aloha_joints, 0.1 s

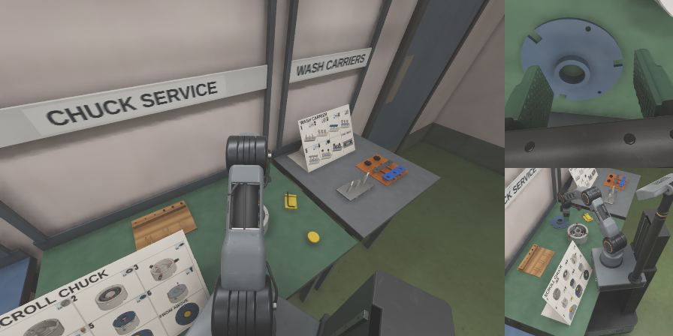R joints 61 47 83 0 51 -54, 320 -464 106, -1 1 -100, 11 99 1, 76. Torso joints 578. Base. Head -59 41. Camera -17 93 765, 39 -65 -65, -86 -51 0
[1.059, 0.815, 1.448, -0.004, 0.893, -0.945, 0.81, 0.578, 0.000, 0.000, 0.000, -1.035, 0.713]

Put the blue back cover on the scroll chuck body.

[1.086, 0.927, 1.293, -0.005, 0.926, -1.041, 0.81, 0.579, 0.000, 0.000, 0.000, -1.034, 0.713]
